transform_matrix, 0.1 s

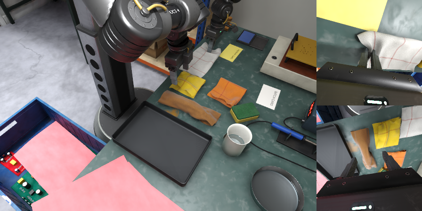R 366 -94 159, 9 8 -99, -3 100 8, 75. L 335 283 14, 0 -13 -99, -1 -99 13, 11. Base. Camera 637 -634 741, -35 51 -79, 83 56 0
right matrix: -0.996 -0.033 0.088 0.366 -0.025 0.996 0.085 -0.094 -0.091 0.082 -0.992 0.159; gripper: 0.075
left matrix: 1.000 -0.009 -0.002 0.335 -0.010 -0.992 -0.129 0.283 -0.001 0.129 -0.992 0.014; gripper: 0.011
base: 0.000 0.000 0.000

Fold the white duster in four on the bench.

right matrix: -0.996 -0.033 0.088 0.367 -0.025 0.996 0.085 -0.094 -0.090 0.082 -0.993 0.159
left matrix: 1.000 -0.009 -0.002 0.335 -0.010 -0.992 -0.129 0.278 -0.001 0.129 -0.992 0.022; gripper: 0.007
